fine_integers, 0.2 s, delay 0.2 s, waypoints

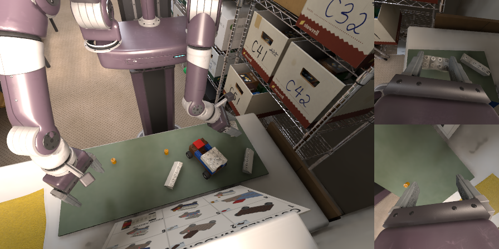R 507 -301 102, 7 8 -99, 80 -60 0, 92. L 400 229 61, 14 77 -62, 99 -17 0, 62. Base. Camera 772 -114 645, -58 22 -79, 30 95 5
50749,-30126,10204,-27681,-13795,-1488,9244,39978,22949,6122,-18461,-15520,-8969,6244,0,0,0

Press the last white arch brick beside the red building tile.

50656,-30175,10250,-27718,-13908,-1587,9244,43253,16682,10122,-22360,-11556,-10888,5259,-3,-7,-1
